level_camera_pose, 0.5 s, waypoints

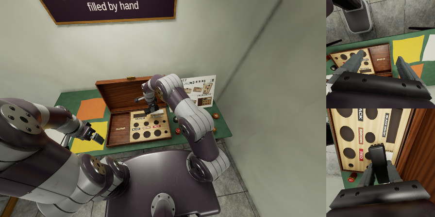R -90 691 482, 1 100 1, -46 0 89, 37. L -360 544 188, -1 100 1, -98 -1 21, 94. Base. Head -8 55. Camera 1669, 0 82 57, 100 0 0
R477673371501600501454500589037 L410636297499600501402499521094 B500500500 E500500

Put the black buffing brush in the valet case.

R452684375499600500482499598031
